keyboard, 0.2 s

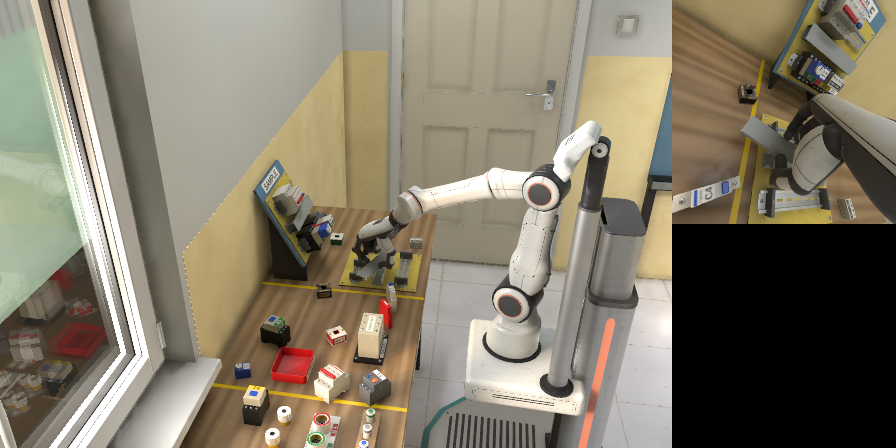R 92 1137 1741, 4 100 3, -84 1 54, 18, tips 24 39 155, 24 92 156, 9 64 89, -14 60 80, -31 60 72. Camera 1215, -2 49 87, 100 3 0

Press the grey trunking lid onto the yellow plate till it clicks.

> d14 f1 w18 q6 x15
